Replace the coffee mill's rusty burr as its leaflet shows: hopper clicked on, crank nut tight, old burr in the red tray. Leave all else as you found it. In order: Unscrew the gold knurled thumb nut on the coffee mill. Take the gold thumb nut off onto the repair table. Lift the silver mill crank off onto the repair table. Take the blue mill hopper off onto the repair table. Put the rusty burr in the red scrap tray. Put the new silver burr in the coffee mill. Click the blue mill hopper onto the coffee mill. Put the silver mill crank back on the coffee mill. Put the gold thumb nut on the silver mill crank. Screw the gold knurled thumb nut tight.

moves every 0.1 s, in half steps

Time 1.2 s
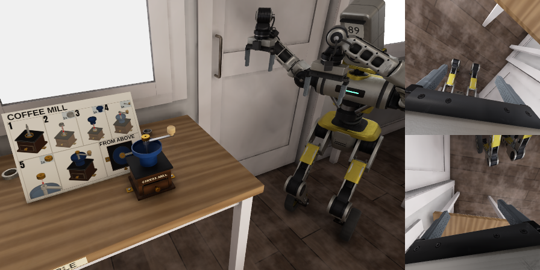C530 R566587546500600500574500433110e584564609 L610594472500600500426500567110e669571447

hold
R500496500 L500496500
R500488500e500488500 L500488500e500488500
R500476500e500474500 L500476500e500474500
R500464500e500462500 L500464500e500462500
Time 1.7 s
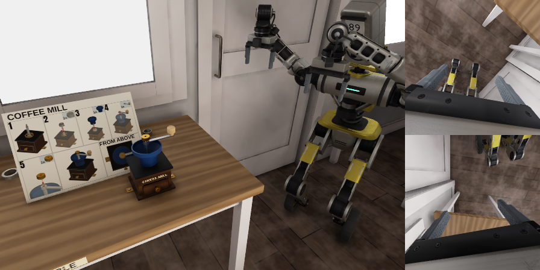C530 R566583546500600500574500433110e584561609 L610590472500600500426500567110e669568447

R500454500e502456499 L500454500e499456503
R500446500e502452496 L500446500e499454505
R500452500e501456497 L500452500e499456503
R500458500e500458500 L500458500e500458500
R500460500e500460500 L500460500e500458500
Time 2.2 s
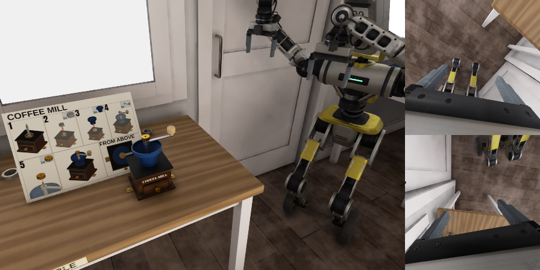C530 R566570546500600500574500433110e584549608 L610577472500600500426500567110e669557448

R500462500e500460500 L500462500e500460500
R500460500e500460500 L500460500e500460500
R500458500e500460500 L500458500e500460500
R500462500e498460501 L500460500e499462498
R500460500e498458501 L500460500e499458498
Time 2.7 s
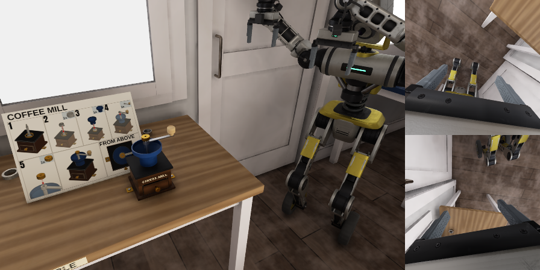C530 R566560546500600500574500433110e584538608 L610567472500600500426500567110e669546448

R500456500e500456500 L500458500e502456499
R500458500e500458500 L500458500e500456500
R500460500e500458500 L500460500e500458500
R500458500e500458500 L500458500e500458500
R500462500e498460501 L500462500e501462497
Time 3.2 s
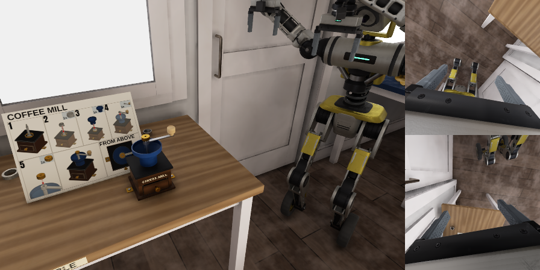C530 R566548546500600500574500433110e584527608 L610555472500600500426500567110e669534448

R500472500e498468504 L500472500e501466495
R500488500e498482504 L500488500e501482495
hold
hold
hold
hold
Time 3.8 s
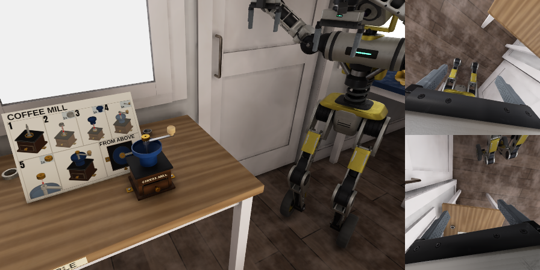C530 R566546546500600500574500433110e584522609 L610553472500600500426500567110e669530447

R500498500 L500498500
hold
R498502504500504500500
R493504509497512499500
R488508514496522498500
R484512519493528497500
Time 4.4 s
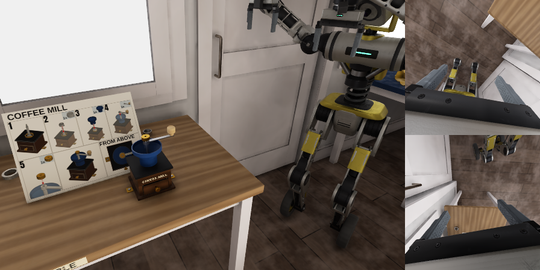C530 R564547549501600498566498425110e583524610 L610553472500600500426500567110e669530447

R479518524492536495500e501526525
R478524525491542493500e502530527
R476528526490548492500e500538528
R474536527491552489500e496546528
R474544523492556486500e492554526
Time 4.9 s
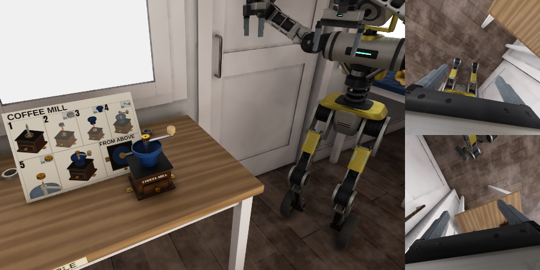C530 R558555556506599488528487405110e583534618 L610553472500600500426500567110e669530447

R475550517492560484500e489560521
R477556509493562481500e486566515
R480560498494560478500e485566509
R484564484496560474500e477568497
R488566472499558475500e472572489
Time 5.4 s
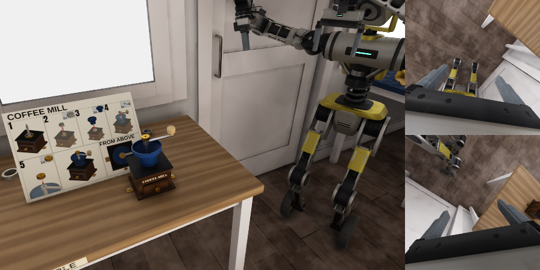C530 R552571555516596477470482406110e579552621 L610553472500600500426500567110e669530447

R495566456502556473500e469568476
R500560442505552474500e467564464
R504556432508550474500e463556454 Le502496499
R509544425510544478500e463544445
R510530419511538479500e461534435
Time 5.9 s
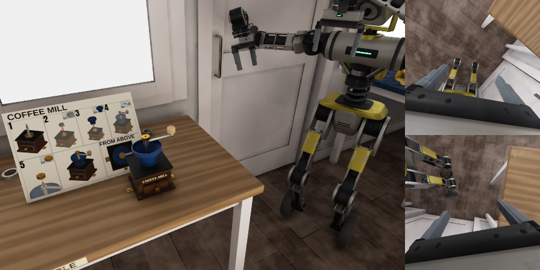C530 R553585538526593473430499429110e570568610 L610553472500600500426500567110e670529447

R510520419512534481500e463520431
R508512420514532485500e466506427
R511504421517530490500e469496425
R513496425520528495500e474482429
R513492429521528499500e477472427
